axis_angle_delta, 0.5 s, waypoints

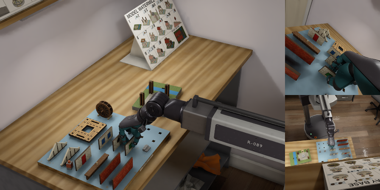R 691 -142 906, -1 0 -100, 96 -27 -1, 14, tips 15 33 122, 24 63 123, 6 62 123, -8 32 78, -18 32 70. Base. Camera 336 1049 1954, 20 -80 -56, -97 -24 -2

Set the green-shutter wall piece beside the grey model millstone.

position: 0.0 0.0 0.0; gripper: 0.1; thumb: 0.0 0.7 0.0; index: 0.0 -0.5 -0.1; middle: 0.0 -0.6 0.0; ring: 0.0 0.0 -0.1; little: 0.0 0.0 0.1
base: 0.0 0.0 0.0
